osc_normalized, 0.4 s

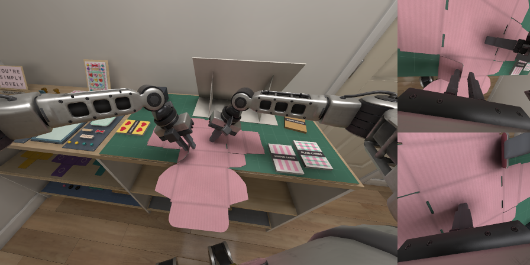R 469 -165 24, 13 36 -92, 30 87 39, 0. L 416 -56 69, -14 -41 -90, -30 -85 43, 20. Base. Head -14 45. Camera 116 -19 435, 69 -17 -71, -24 -97 0

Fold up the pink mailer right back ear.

[0.000, 0.000, 0.121, 0.000, 0.000, 0.000, 1.00, 0.097, 0.148, 0.203, 0.254, -0.135, -0.161, 0.69, 0.000, 0.000, 0.000, 0.000, 0.000]
